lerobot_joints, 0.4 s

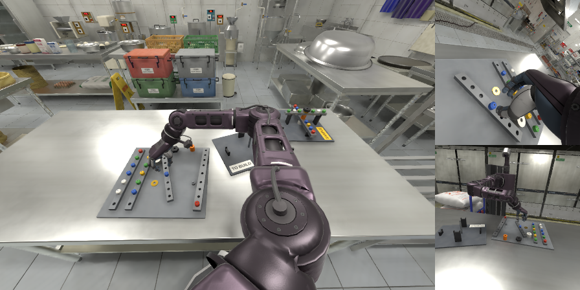R joints 71 66 -77 100 107 -55 -41, 478 -213 82, 1 5 -100, 40 92 5, 29, tips 13 18 104, 20 59 106, 5 60 105, -8 34 56, -17 33 50. Torso joints 606. Base. Head -52 44. Camera 101 -68 531, 44 -57 -70, -79 -61 0
{"j1.pos": 71.2, "j2.pos": 66.0, "j3.pos": -77.3, "j4.pos": 100.2, "j5.pos": 107.0, "j6.pos": -54.9, "j7.pos": -41.5, "grip.pos": 35, "thumb_x.pos": 12.9, "thumb_y.pos": 18.3, "thumb_z.pos": 104.5, "index_x.pos": 19.8, "index_y.pos": 58.6, "index_z.pos": 105.6, "middle_x.pos": 5.1, "middle_y.pos": 60.4, "middle_z.pos": 105.4, "ring_x.pos": -8.0, "ring_y.pos": 33.9, "ring_z.pos": 55.5, "little_x.pos": -17.4, "little_y.pos": 32.8, "little_z.pos": 50.3, "t1.pos": 606.1, "forward.pos": 0.0, "left.pos": 0.0, "turn_left.pos": 0.0, "pan.pos": -52.1, "tilt.pos": 44.1}

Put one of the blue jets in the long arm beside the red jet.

{"j1.pos": 70.7, "j2.pos": 66.0, "j3.pos": -77.4, "j4.pos": 100.0, "j5.pos": 106.9, "j6.pos": -54.5, "j7.pos": -41.8, "grip.pos": 25, "thumb_x.pos": 13.0, "thumb_y.pos": 21.9, "thumb_z.pos": 104.3, "index_x.pos": 19.7, "index_y.pos": 57.1, "index_z.pos": 105.1, "middle_x.pos": 5.0, "middle_y.pos": 57.5, "middle_z.pos": 104.9, "ring_x.pos": -9.0, "ring_y.pos": 33.9, "ring_z.pos": 55.5, "little_x.pos": -17.4, "little_y.pos": 32.8, "little_z.pos": 49.3, "t1.pos": 606.1, "forward.pos": 0.1, "left.pos": 0.0, "turn_left.pos": 0.0, "pan.pos": -52.1, "tilt.pos": 44.1}
